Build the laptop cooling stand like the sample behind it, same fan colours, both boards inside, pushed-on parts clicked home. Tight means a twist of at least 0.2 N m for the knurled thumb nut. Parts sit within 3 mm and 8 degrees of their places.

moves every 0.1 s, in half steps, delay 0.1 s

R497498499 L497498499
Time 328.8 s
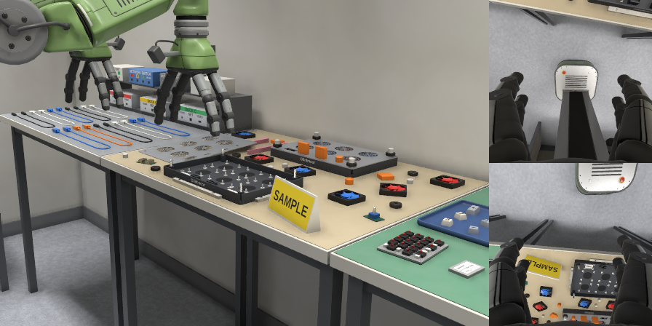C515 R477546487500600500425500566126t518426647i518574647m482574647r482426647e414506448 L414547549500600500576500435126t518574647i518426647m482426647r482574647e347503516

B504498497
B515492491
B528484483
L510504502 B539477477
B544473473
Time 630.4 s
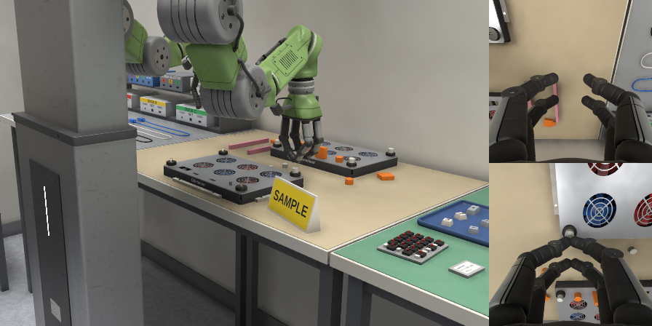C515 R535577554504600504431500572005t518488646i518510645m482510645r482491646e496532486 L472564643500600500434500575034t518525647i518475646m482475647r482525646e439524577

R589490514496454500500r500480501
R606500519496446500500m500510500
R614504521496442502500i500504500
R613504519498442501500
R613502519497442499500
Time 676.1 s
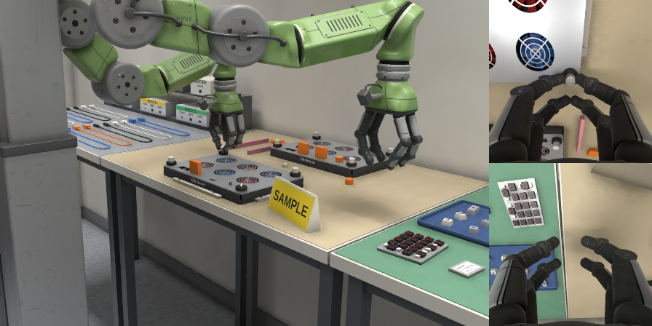C515 R568565495500600500433500575029t518477646i518523647m482523647r482477647e495508469 L488584603504600503433500574013t518514646i518485646m482492646r482508646e427537552

Lt500506500i500494500m500493500r500507500
Lt500504500i500495500m500490500r500510500
Li500498500
Lm500494500
Lr500503500
L497490499r500502500
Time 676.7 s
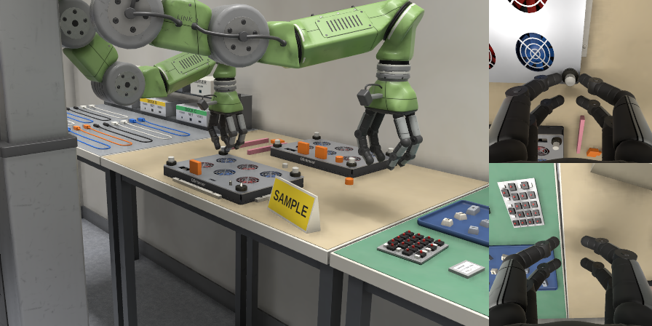C515 R568565495500600500433500575029t518477646i518523647m482523647r482477647e495508469 L488584603504600503433500574022t518519646i518480646m482482646r482518646e427537552

L499480498r500501501
L501480497
L504484498
L502490499
hold
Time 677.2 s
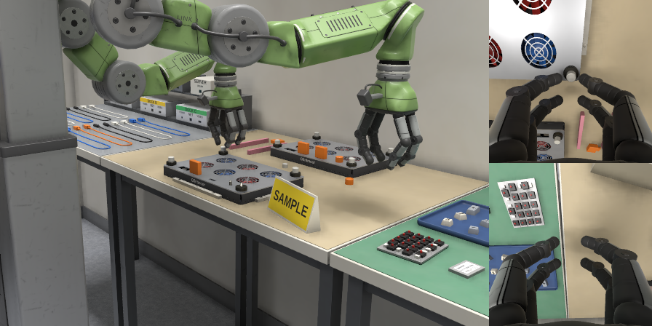C515 R567565495500600500433500575029t518477646i518523647m482523647r482477647e495508469 L488580603504600504433500574022t518519646i518481646m482481646r482519647e428536553

hold
Lt500498501i500502501m500502501r500497500
Lt500496501i500504501m500504501r500495500
Lt500495500i500505500m500504500r500495500
Lt500494500i500506500m500506500r500494500
Lt500494500i500506500m500506500r500494500
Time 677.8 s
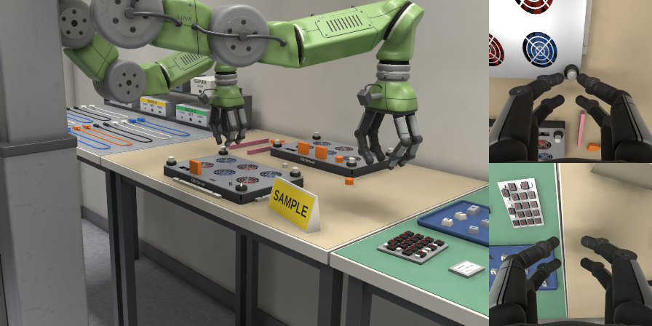C515 R568565495500600500433500575029t518477646i518523647m482523647r482477647e495508469 L488580603504600503433500574014t518514647i518484647m482485647r482515647e428536553

Lt500495500i500506500m500505500r500494500
Lt500494500i500506500m500506500r500494500
Lt500494500i500506500m500506500r500494500
L497500499i500506500m500506500
L497506499t500495498i500508497m500508497r500492497
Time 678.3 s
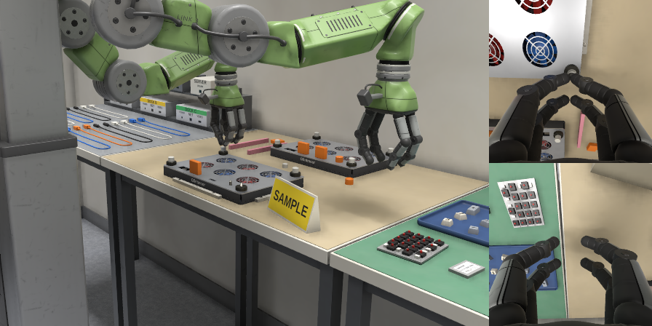C515 R568565495500600500433500575029t518477646i518523647m482523647r482477647e495508469 L488580603504600503433500574000t518506647i518492648m482492647r482507647e428536553

L499512498m500507497r500493497
L499514498t500494498i500508497m500507497r500492497
L499520498t500489495i500516492m500515492r500484492
L497526499t500483492i500525487m500523487r500476487
L497530499t500482490i500527484m500526485r500474484
